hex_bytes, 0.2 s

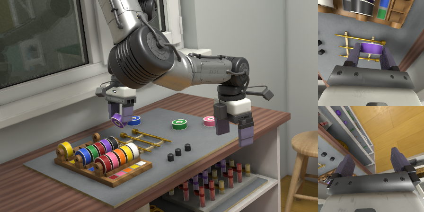R 150 481 1165, 0 100 0, 44 0 -90, 94. L -175 510 1479, -12 99 -12, -71 0 70, 53. Camera 628, -3 31 95, 100 10 0

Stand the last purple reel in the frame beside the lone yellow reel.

8008008008008008000009B194F8317F39BA7FB7F9
